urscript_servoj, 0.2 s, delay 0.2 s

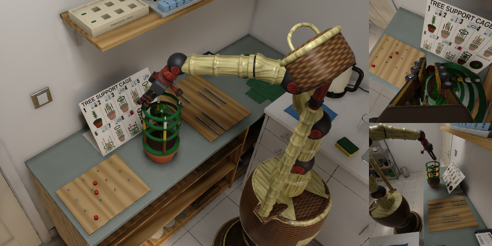R joints -42 1 22 79 -1 46 3, 544 462 404, 39 33 -86, 65 -76 0, 17. Torso joints 175. Camera -411 935 1463, 54 -39 -75, -53 -85 6
servoj([-0.7382, 0.0247, 0.3869, 1.3855, -0.0232, 0.8103, 0.0459])
rq_move(223)
set_torso([0.175])

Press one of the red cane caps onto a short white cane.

servoj([-0.7377, 0.0231, 0.3909, 1.3907, -0.0225, 0.8033, 0.0452])
rq_move(255)
